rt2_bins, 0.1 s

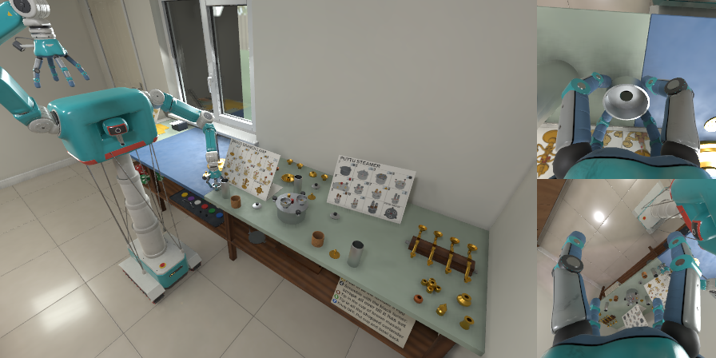R 365 -209 787, 0 0 -100, 0 100 0, 126, tips 0 -73 123, 72 0 123, 0 72 123, -72 0 123. L 384 362 36, 1 0 -100, -67 -74 -1, 57, tips 0 35 123, 35 0 123, 0 -36 123, -35 0 123. Base. Camera 1474 -494 970, -51 66 -55, 79 61 0

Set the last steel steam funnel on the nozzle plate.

0 128 128 128 128 128 128 0 128 128 128 128 128 128 128 128 128 128 128 128 128 128 129 128 128 128 172 128 128 128 126 128 127 128 129 128 129 128 128 128 128 128
